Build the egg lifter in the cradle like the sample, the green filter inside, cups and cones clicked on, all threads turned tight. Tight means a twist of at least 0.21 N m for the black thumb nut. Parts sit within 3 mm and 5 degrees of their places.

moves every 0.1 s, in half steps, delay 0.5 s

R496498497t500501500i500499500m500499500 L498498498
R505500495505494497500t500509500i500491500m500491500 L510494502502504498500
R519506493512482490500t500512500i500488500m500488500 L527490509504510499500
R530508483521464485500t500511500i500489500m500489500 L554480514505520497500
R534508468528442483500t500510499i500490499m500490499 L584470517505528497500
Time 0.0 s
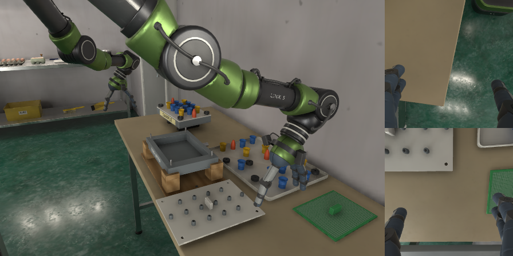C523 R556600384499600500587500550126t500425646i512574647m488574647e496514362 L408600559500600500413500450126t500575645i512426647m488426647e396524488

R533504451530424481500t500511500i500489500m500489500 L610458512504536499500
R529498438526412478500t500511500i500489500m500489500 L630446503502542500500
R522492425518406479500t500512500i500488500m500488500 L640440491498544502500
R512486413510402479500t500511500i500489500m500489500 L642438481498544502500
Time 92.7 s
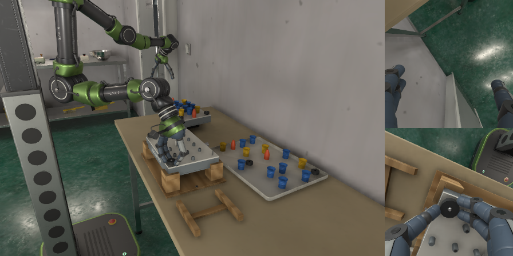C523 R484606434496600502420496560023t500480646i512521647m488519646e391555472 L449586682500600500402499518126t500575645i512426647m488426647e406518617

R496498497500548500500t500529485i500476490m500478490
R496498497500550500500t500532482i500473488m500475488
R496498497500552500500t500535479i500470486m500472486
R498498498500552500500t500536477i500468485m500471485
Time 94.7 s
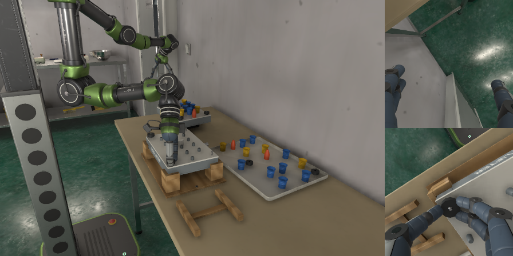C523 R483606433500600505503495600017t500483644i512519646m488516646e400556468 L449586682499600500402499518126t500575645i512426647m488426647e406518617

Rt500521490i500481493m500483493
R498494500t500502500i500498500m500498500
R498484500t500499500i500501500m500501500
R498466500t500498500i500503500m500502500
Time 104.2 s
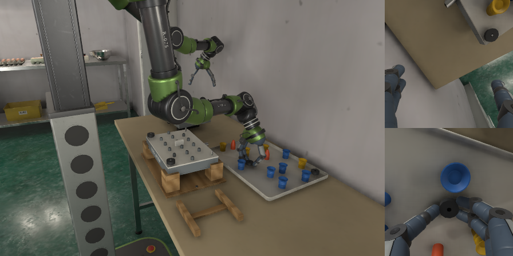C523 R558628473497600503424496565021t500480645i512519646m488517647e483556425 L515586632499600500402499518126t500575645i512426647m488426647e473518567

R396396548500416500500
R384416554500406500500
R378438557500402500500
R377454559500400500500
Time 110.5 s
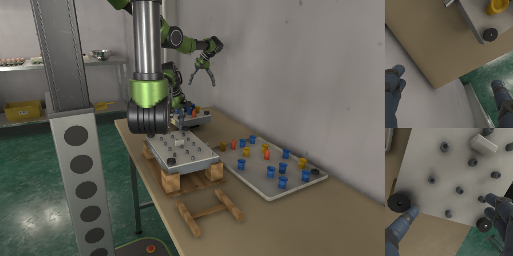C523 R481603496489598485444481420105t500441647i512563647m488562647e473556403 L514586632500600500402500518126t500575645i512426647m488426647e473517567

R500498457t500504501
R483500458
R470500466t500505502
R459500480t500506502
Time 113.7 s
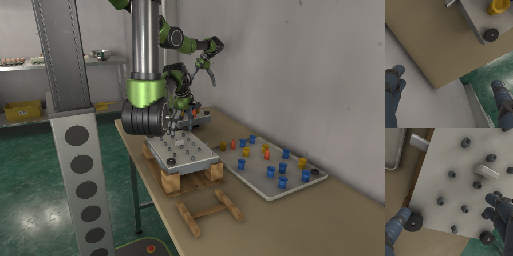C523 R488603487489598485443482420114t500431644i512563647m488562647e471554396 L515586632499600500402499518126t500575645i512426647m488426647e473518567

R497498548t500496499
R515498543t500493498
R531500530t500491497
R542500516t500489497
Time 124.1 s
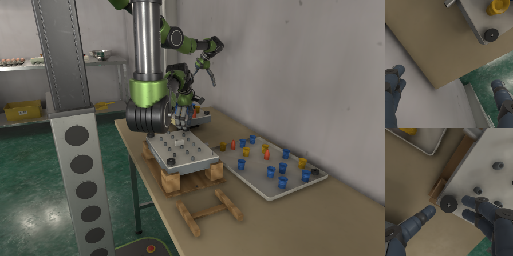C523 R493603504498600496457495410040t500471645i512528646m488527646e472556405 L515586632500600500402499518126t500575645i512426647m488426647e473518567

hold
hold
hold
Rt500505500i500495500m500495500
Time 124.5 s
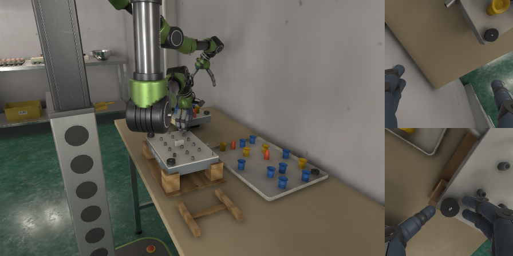C523 R493606504498600496457496410040t500471645i512528646m488527646e472556405 L515586632500600500402499518126t500575645i512426647m488426647e473518567

hold
R498498498500502500500
Rt500504500i500495500m500495500
R500498498500504500500t500504500i500495500m500496500
Rt500504500m500496500
R500500498500504498500t500504500i500495500m500495500
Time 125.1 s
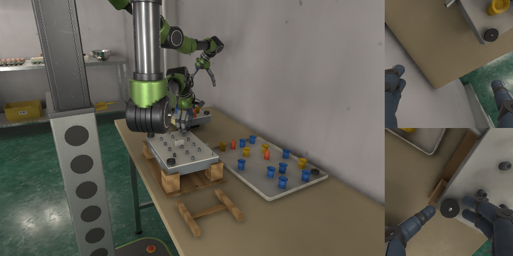C523 R493606504498600496457496410034t500474645i512525646m488524646e472556405 L515586632500600500402499518126t500575645i512426647m488426647e473518567

Rt500499500i500499500
R498500498500504500500t500507497i500494498m500495498
R498500498502504500500t500523490i500482493m500483493
R500500498502512500500t500536480i500472487m500472487
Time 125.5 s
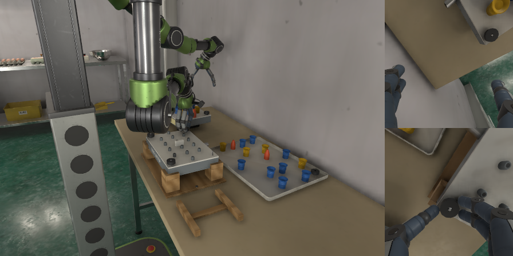C523 R493606504498600496455495411025t500478645i512520647m488520646e472556405 L515586632500600500402499518126t500575645i512426647m488426647e473518567

R500500500502524500500t500538477i500470485m500470485
R500500498500536500500i500469484m500469484
R498498498500544500500
R498498498500548500500t500535478i500470485m500468484
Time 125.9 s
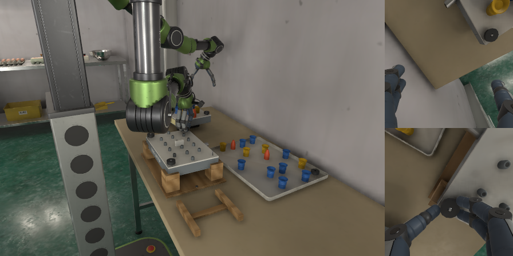C523 R493606504498600496453496412021t500480645i512518646m488518646e472556405 L515586632500600500402500518126t500575645i512426647m488426647e473518567

R498498500500550500500
R498498500502552500500
R498498498502550500500
R500498498502542498500
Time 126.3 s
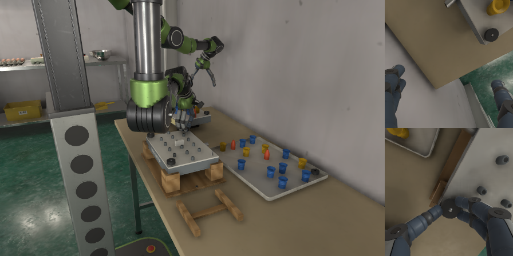C523 R494606504498600496442496419018t500482644i512517646m488518646e473556406 L515586632500600500402499518126t500575645i512426647m488426647e473518567

R500498498500532498500
R498498498500524498500
R498498500500520500500
R498498500500520500500
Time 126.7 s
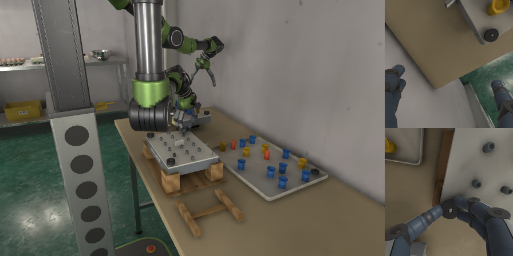C523 R494606504496600497422495437017t500483643i512516645m488518646e473556408 L515586632500600500402499518126t500575645i512426647m488426647e473518567

R500498500500520500500
R498498498500520500500
R498498498500518500500
R498498498500518500500t500534480i500473486m500467483
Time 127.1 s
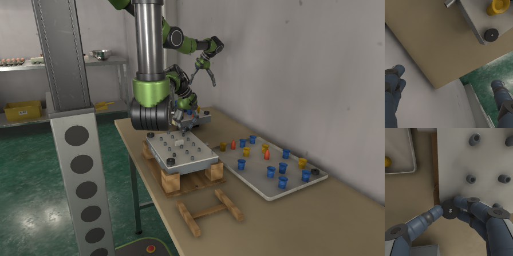C523 R494606504496600498412496453017t500483643i512515645m488518646e473556410 L515586632500600500402499518126t500575645i512426647m488426647e473518567

R498498498500518500500
R498498498500520498500
R498498500500520498500
R498498500500520500500
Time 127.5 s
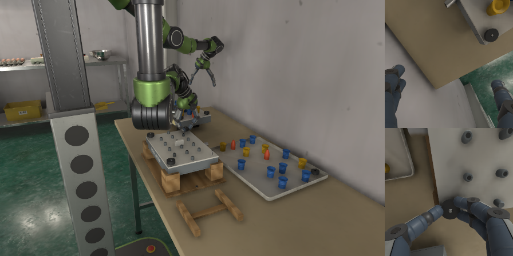C523 R494606504496600498408496462017t500483643i512515645m488518646e474556412 L515586632500600500402499518126t500575645i512426647m488426647e473518567

R498498500500518500500
R498498500500518500500
R498498498500520500500
R498498498500520500500
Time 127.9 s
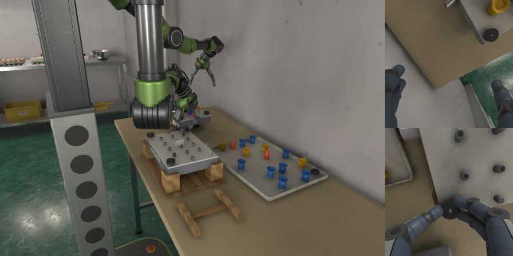C523 R494606503496600499404496471017t500483643i512515645m488518646e474556413 L515586632500600500402499518126t500575645i512426647m488426647e473518567

R498498498502520500500
R498498500500520500500
R498498498500496500500
hold
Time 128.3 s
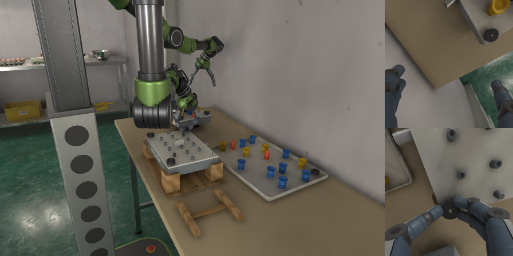C523 R494606504496600499402496479017t500483643i512515645m488518646e474556414 L515586632500600500402499518126t500575645i512426647m488426647e473518567

hold
hold
hold
R498496498t500522490i500483493m500479491
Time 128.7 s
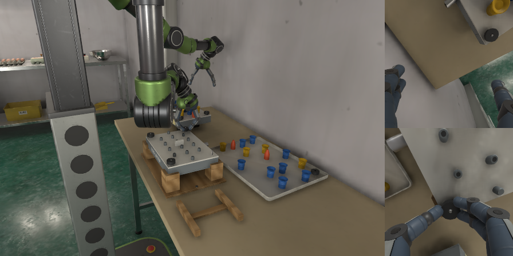C523 R494606503496600499401495488017t500483643i512515645m488518646e474556415 L515586632500600500402499518126t500575645i512426647m488426647e473518567

R498490498t500504499i500497499m500496499
R500476498t500499500i500501500m500501500
R507462495500502500500t500498500i500502500m500502500
R541454485500508500500t500497499i500503499m500502499
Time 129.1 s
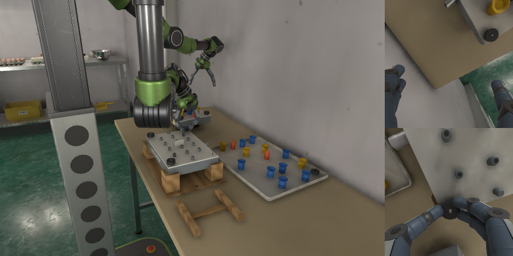C523 R494606503495600499402495482017t500483643i512515645m488518646e474556415 L515586632500600500402499518126t500575645i512426647m488426647e473518567

R581462470500514500500t500493500i500508500m500507500
R622474457500522500500t500493501i500509501m500507500
R646484447500526500500t500494502i500508501
R661490444500528500500t500496502i500505501
R665494442500530500500t500497501
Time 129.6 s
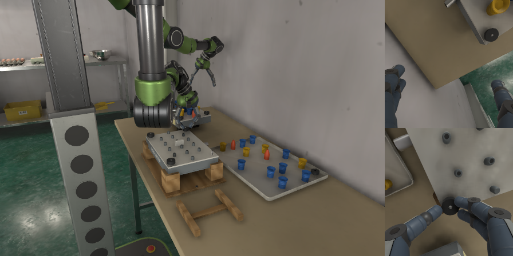C523 R495601503495600499401495484021t500480643i512517645m488521646e474556415 L515586632500600500402500518126t500575645i512426647m488426647e473518567

R667498441500530500500m500501500
R667500441500530500500i500501500
R667500441500530500500
R667500441498530500500
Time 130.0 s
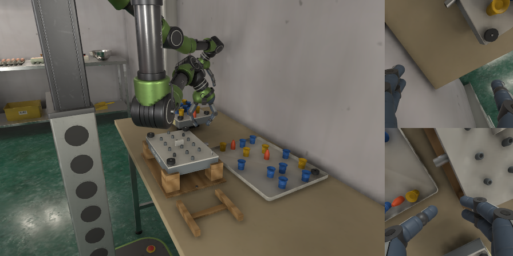C523 R517598496494600500400494497037t500473645i512526646m488527646e474556415 L515586632500600500402500518126t500575645i512426647m488426647e473518567

R667502441498530500500
R667504441500528498500
R667510441500528498500
R667516441500530498500
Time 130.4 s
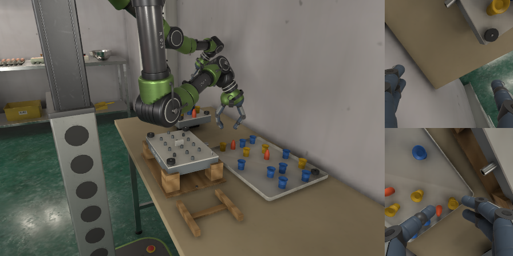C523 R544598488493600501401493513039t500471645i512528647m488528646e478556422 L515586632500600500402500518126t500575645i512426647m488426647e473518567

R665526442500530500500
R661536444500528500500
R647554449500526500500
R626570456500522498500
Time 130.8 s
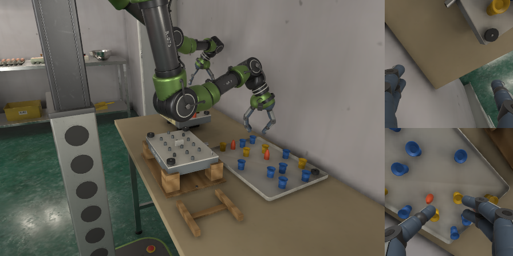C523 R571598479493600502405492529039t500471645i512528647m488528646e491554429 L515586632500600500402500518126t500575645i512426647m488426647e472518567

R587574467500516498500
R551568479
R522546490
R507524497500502498500
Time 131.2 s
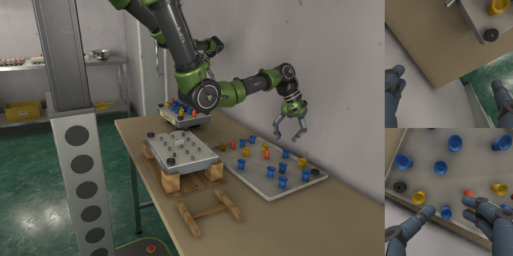C523 R597604471492600504411492544040t500471645i512528647m488528646e509547435 L515586632500600500402500518126t500575645i512426647m488426647e472518567

hold
hold
hold
hold
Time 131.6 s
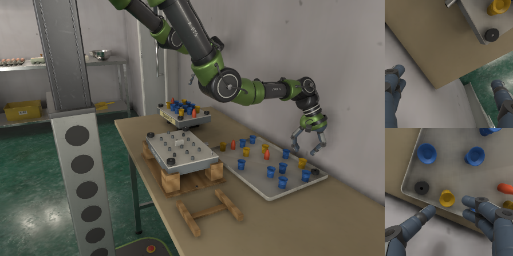C523 R609616467493600504414492550040t500471645i512528647m488528646e520542437 L515586632499600500402499518126t500575645i512426647m488426647e472518567

R498506500500506500500
R498514502500512500500
R498528502500514500500
R498538502500512500500
R498546502500508500500
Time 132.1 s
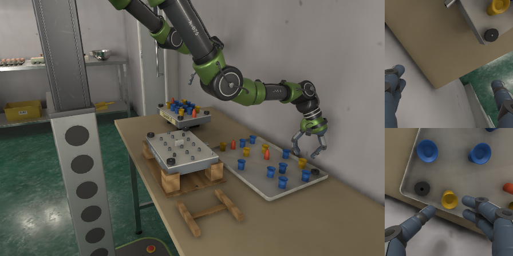C523 R609616467493600504414492551040t500471645i512528647m488528646e521541438 L515586632499600500402499518126t500575645i512426647m488426647e472518567

R498546500
R498532500
hold
hold
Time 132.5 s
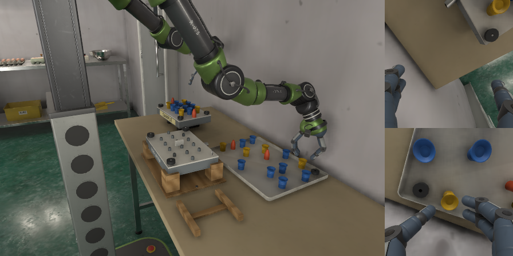C523 R609620467493600505418492556040t500471645i512528647m488528646e523540439 L515586632500600500402499518126t500575645i512426647m488426647e472518567

hold
hold
hold
hold
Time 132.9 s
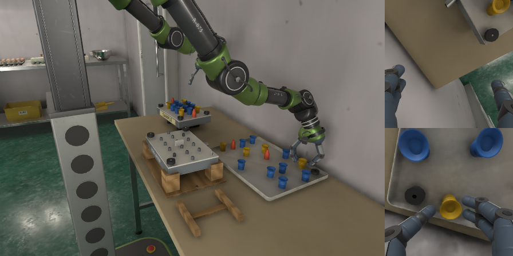C523 R609627468493600504419492558040t500471645i512528647m488528646e525537440 L515586632499600500402499518126t500575645i512426647m488426647e472518567

Rt500505500i500495500m500496500
R498498498500502500500
Ri500495500m500496500
R498498498500500500500t500505500i500495500m500496500
Rt500505500i500495500m500496500
R498498498500500500500i500495500m500496500
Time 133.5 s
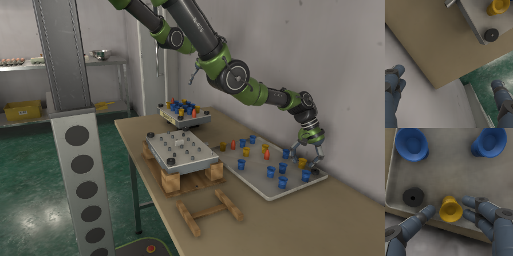C523 R609627468494600505419492558036t500473645i512526647m488526646e525537440 L515586632499600500402499518126t500575645i512426647m488426647e472518567

Rt500505500i500495500m500496500
Rt500504500i500495500m500496500
Rt500502500i500498500m500496500
R496494497t500499500i500500499m500496500
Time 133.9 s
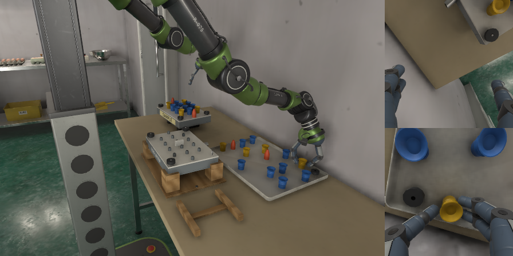C523 R609627468493600504419492558025t500479645i512520647m488522646e526537441 L515586632500600500402499518126t500575645i512426647m488426647e472518567

R494476499m500496501
R490450500500498500500m500496501
R473414503500494498500m500495500
R450388507500490500500t500506498i500497499m500496498
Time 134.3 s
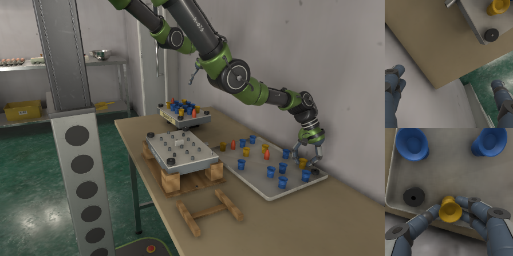C523 R610627468494600504419492558019t500482646i512518647m488518646e526537441 L515586632499600500402499518126t500575645i512426647m488426647e472518567

R414382515500484500500t500518492i500488496m500488494
R385388520500478500500t500529485i500480492m500480490
R359408525500472502500t500531483i500476489m500476488
R344428529500470502500t500529484i500475489
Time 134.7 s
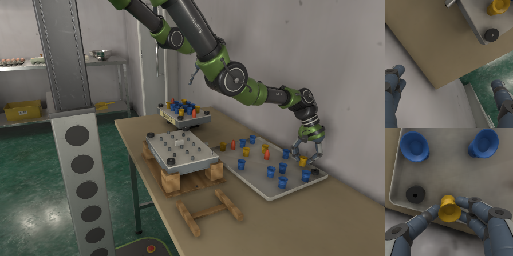C523 R608618468494600504418493557019t500480646i512518646m488514647e522540439 L515586632499600500402499518126t500575645i512426647m488426647e472518567

R334448531500468502500t500527485
R330464532500466502500
R326476531500466502500
R326486531500466502500
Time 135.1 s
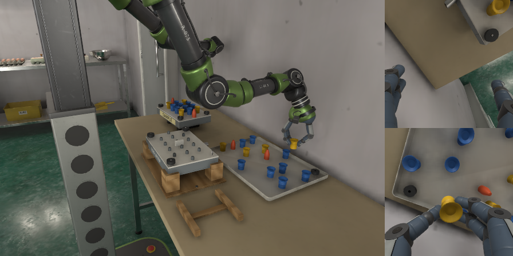C523 R593602471494600504413493548013t500485643i512517646m488513646e505549434 L515586632499600500402499518126t500575645i512426647m488426647e472518567

R326494531500466502500
R325498533502466502500
R325502533502466502500
R325502533502466502500
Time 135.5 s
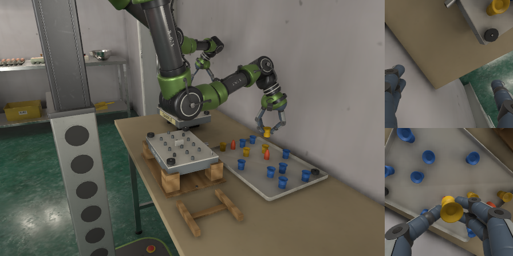C523 R563595477494600502405493530013t500485643i512517646m488513646e487555427 L515586632499600500402499518126t500575645i512426647m488426647e472518567

R326504531500466502500
R328506532500466502500
R332510530500468502500
R344514529502470502500
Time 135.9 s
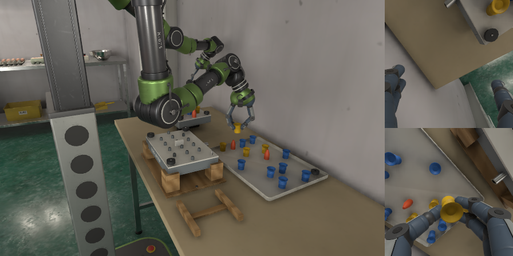C523 R534595482493600501401493511013t500485643i512517646m488513646e474556416 L515586632499600500402499518126t500575645i512426647m488426647e473518567

R372516522502476502500t500526486i500474488
R406520515502482502500
R444516508
R471510503
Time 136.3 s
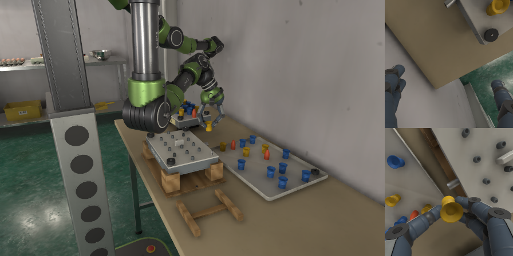C523 R507595487494600499400494493013t500485643i512517646m488513646e471556406 L515586632500600500402499518126t500575645i512426647m488426647e473518567

R488504500500498502500t500522490i500478490m500480490
Rt500518493i500481492m500483492
hold
Rm500484493
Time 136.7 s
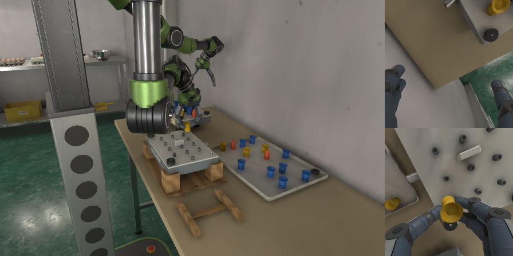C523 R493598490493600499402493483013t500485643i512517646m488513646e473556403 L515586632500600500402499518126t500575645i512426647m488426647e473518567

R498502500501500504500t500524489i500478491m500481491
R500508502502500511500t500525488i500478490m500480491
R499514504502500513500i500477490
R500518502m500480490
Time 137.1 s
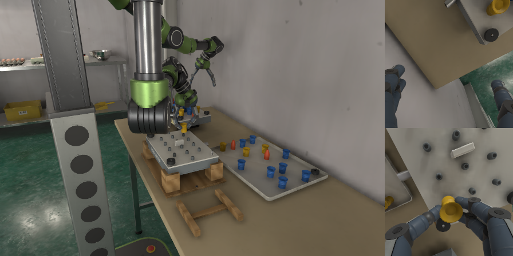C523 R492598490493600498402492483014t500484644i512517645m488512646e473556403 L515586632500600500402499518126t500575645i512426647m488426647e473518567

R500520500
R500522498
R500524498
R498524498t500526486i500476488m500478489
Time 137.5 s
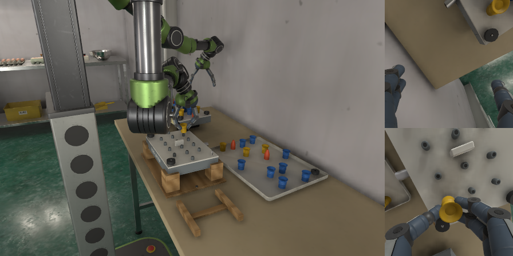C523 R492600491488599499402488483013t500484644i512516645m488512646e473556403 L515586632500600500402500518126t500575645i512426647m488426647e473518567

R498528498t500530484i500473487m500476488
R498532498t500532481i500470485m500473486
R499532496t500535477i500471486m500472484
R498524498t500534478
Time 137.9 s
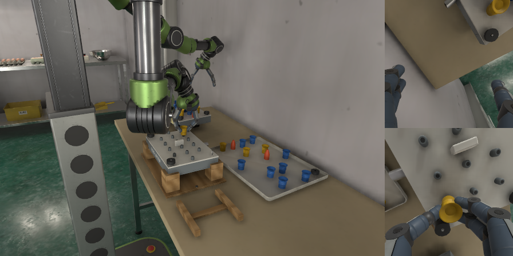C523 R492603491487599499402487483013t500484644i512516645m488512645e472556403 L515586632500600500402500518126t500575645i512426647m488426647e473518567

R498516498
R498500498
R496492497
R496492497
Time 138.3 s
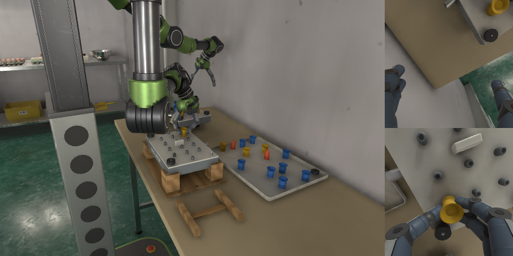C523 R492605491487599499402487483012t500486642i512517645m488512645e472555403 L515586632500600500402500518126t500575645i512426647m488426647e473517567

hold
Rt500530483i500472488m500474487
Rt500533479i500469485m500471484
R498494498i500469486
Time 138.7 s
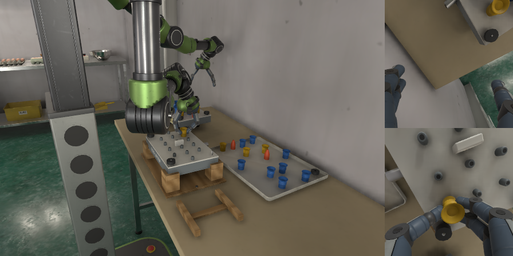C523 R492604491486599499402486483012t500487642i512518645m488513645e472556403 L515586632500600500402499518126t500575645i512426647m488426647e473517567

Rt500526485i500476490m500478489
R500496498t500509496i500492497m500492497
R500498498t500499500i500501500m500501500
Rt500498500i500502500m500502500
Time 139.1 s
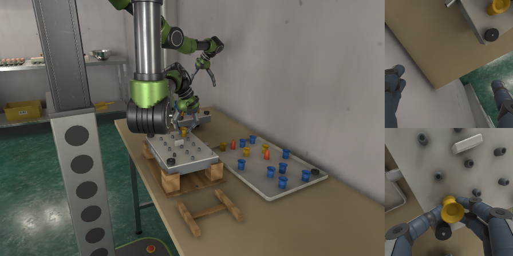C523 R492604491487599499402487483012t500486643i512518645m488512645e472556403 L515586632499600500402499518126t500575645i512426647m488426647e473518567

R498500498t500497500i500503500m500503500
R498500498t500497500i500503500m500504500
R498496498t500491501i500507500m500512500
R498474498t500491502i500507500m500513500
R503448496i500504500m500508500
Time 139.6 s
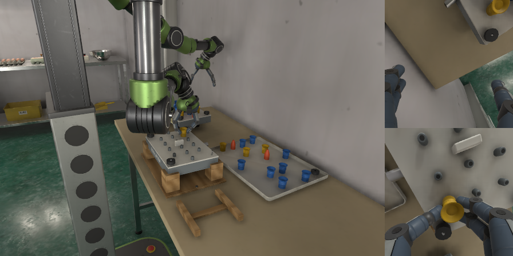C523 R492604491487599499402487483017t500484643i512521646m488515646e472556403 L515586632500600500402499518126t500575645i512426647m488426647e473518567

R526424491500504500500i500500501
R557416480500510500500t500498501
R599432469500518498500
R634458457499524496500
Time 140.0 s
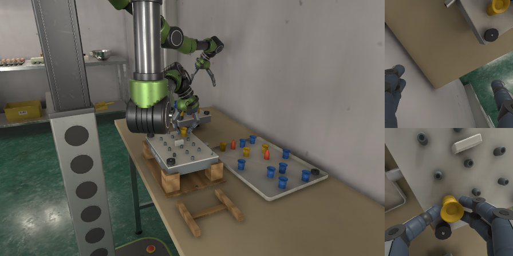C523 R492602491487599499402487483034t500475644i512527646m488526646e472556403 L515586632500600500402499518126t500575645i512426647m488426647e473518567

R658478449499530496500
R668488447499532496500
R672494446499532496500
R674498446499532494500
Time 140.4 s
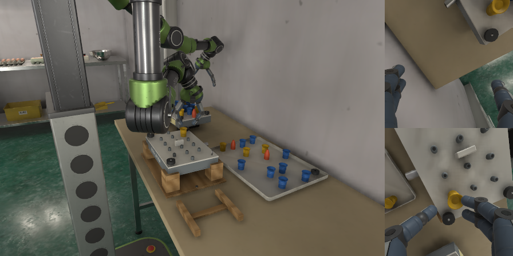C523 R502590488487599500402487489037t500473645i512526647m488527646e471556405 L515586632500600500402500518126t500575645i512426647m488426647e473518567

R675498444499532494500
R674500446497532493500
R674502446497532493500
R674504446497532493500
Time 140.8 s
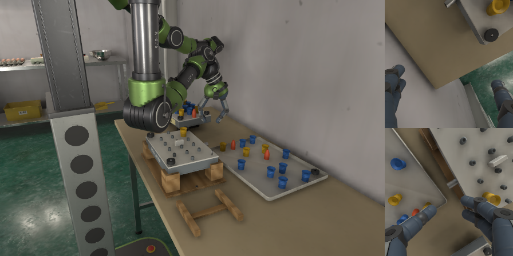C523 R526588482488599502401488504037t500472645i512526647m488527646e471556411 L515586632500600500402500518126t500575645i512426647m488426647e473518567

R672508446497532495500
R672514446499530496500
R672524448499530496500
R670534447497530493500
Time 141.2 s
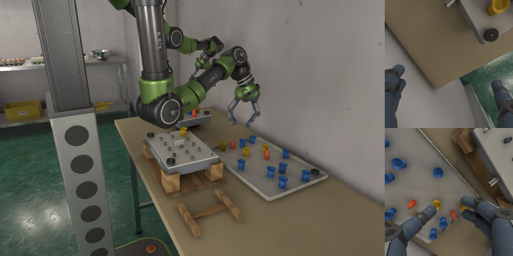C523 R557588473491600503403490524037t500472645i512526647m488527646e480556421 L515586632500600500402500518126t500575645i512426647m488426647e473518567

R665550451497530493500
R655568453497530495500
R633592459499526496500
R605608468499520496500
